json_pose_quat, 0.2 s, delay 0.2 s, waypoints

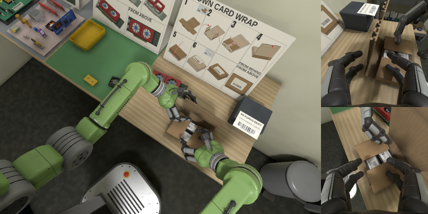R 492 -1 56, 12 63 -77, 98 -18 0, 56, tips 18 -36 147, 18 36 147, -18 36 146, -18 -36 147. L 562 93 57, 36 -71 -60, -89 -46 0, 56, tips 18 36 147, 18 -36 147, -18 -36 146, -18 36 146. Base. Camera 318 0 717, 24 25 -94, 76 -65 2
{"right": {"position": [0.492, -0.001, 0.056], "rotation": [0.217, -0.722, -0.601, -0.265], "gripper": 0.056, "thumb": [0.018, -0.036, 0.147], "index": [0.018, 0.036, 0.147], "middle": [-0.018, 0.036, 0.146], "ring": [-0.018, -0.036, 0.147]}, "left": {"position": [0.562, 0.093, 0.057], "rotation": [0.234, 0.765, -0.465, 0.380], "gripper": 0.056, "thumb": [0.018, 0.036, 0.147], "index": [0.018, -0.036, 0.147], "middle": [-0.018, -0.036, 0.146], "ring": [-0.018, 0.036, 0.146]}, "base": [0.000, 0.000, 0.000]}

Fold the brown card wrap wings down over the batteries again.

{"right": {"position": [0.494, -0.010, 0.049], "rotation": [0.217, -0.723, -0.600, -0.266], "index": [0.018, 0.035, 0.146], "middle": [-0.018, 0.036, 0.147], "ring": [-0.018, -0.037, 0.147]}, "left": {"position": [0.559, 0.102, 0.050], "rotation": [0.229, 0.767, -0.461, 0.382], "gripper": 0.057, "ring": [-0.018, 0.037, 0.146]}}
